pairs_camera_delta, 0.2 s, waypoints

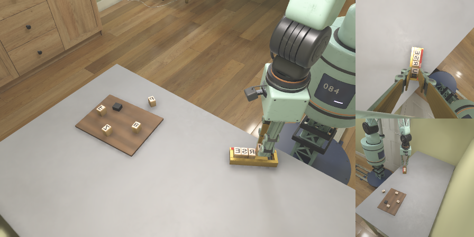R 245 75 810, 2 67 74, 9 -74 67, 25. Base. Camera 730, -2 -67 -74

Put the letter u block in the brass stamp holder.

position x=+0 y=+3 z=+4 rotation rx=-0.1 ry=+0.0 rz=+0.0 grip=-13 | base forward=+0 left=+0 turn_left=+0.0
